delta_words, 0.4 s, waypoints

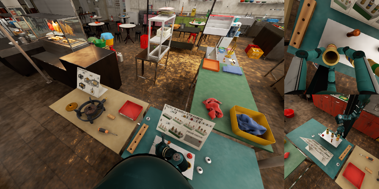R 132 780 192, 2 96 29, 81 15 -56, 37, tips 0 -28 152, 22 13 152, -24 14 152. Base. Camera 970, 0 72 69, 100 0 0

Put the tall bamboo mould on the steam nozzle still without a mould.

R right 0 open 16t500491500i509505500m493504500 B500500500
